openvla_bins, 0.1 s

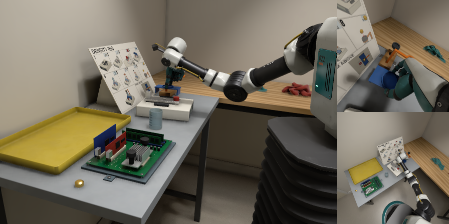R 2 -132 1323, -26 90 35, 29 -27 92, 34, tips 15 13 124, 15 80 126, 6 45 63, -10 43 56, -22 42 51. Base. Camera 396, 4 -94 -33

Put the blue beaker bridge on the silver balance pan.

128 122 120 129 116 124 50 128 128 128 128 128 128 128 128 128 128 128 128 128 128 128 128 128 128
